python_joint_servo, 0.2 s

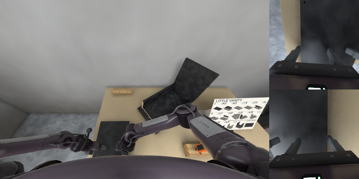R joints 52 7 -114 93 -46 -37 -15, 221 85 801, 1 22 -98, 0 -98 -22, 84. L joints 45 74 -111 112 -23 -17 -70, 223 259 802, 0 -27 -96, 0 -96 27, 84. Torso joints 867. Base. Head 0 50. Camera 132 3 1574, 64 0 -77, 0 -100 0
right.servo_j([0.913, 0.129, -1.997, 1.630, -0.806, -0.649, -0.268])
right.gripper.move(0.084)
left.servo_j([0.791, 1.284, -1.932, 1.957, -0.408, -0.297, -1.220])
left.gripper.move(0.084)
torso.move(0.867)
base.move(0.000, 0.000, 0.000)
head.move(-0.001, 0.871)

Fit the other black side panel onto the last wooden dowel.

right.servo_j([0.911, 0.127, -1.998, 1.636, -0.730, -0.640, -0.301])
right.gripper.move(0.080)
left.servo_j([0.783, 1.269, -1.931, 1.957, -0.381, -0.243, -1.231])
left.gripper.move(0.080)
